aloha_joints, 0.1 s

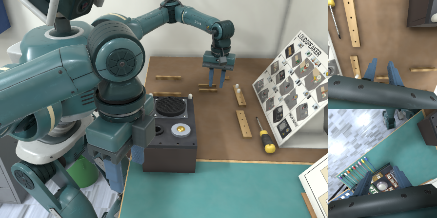R joints 143 61 -114 103 -60 106 45, 382 -311 309, 0 1 -100, 5 100 1, 56. L joints 112 76 -108 114 -84 91 -48, 388 359 119, 0 -1 -100, -100 -10 0, 29. Torso joints 320. Base. Camera 559 -591 656, -31 76 -57, 93 38 0
[1.952, 1.332, -1.889, 1.992, -1.461, 1.581, -0.829, 0.26, 2.495, 1.056, -1.996, 1.805, -1.048, 1.854, 0.780, 0.51, 0.320, 0.000, 0.000, 0.000]

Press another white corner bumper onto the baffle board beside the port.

[1.909, 1.343, -1.889, 1.836, -1.493, 1.561, -0.996, 0.26, 2.494, 1.056, -1.997, 1.804, -1.047, 1.854, 0.780, 0.51, 0.320, 0.000, 0.000, 0.000]
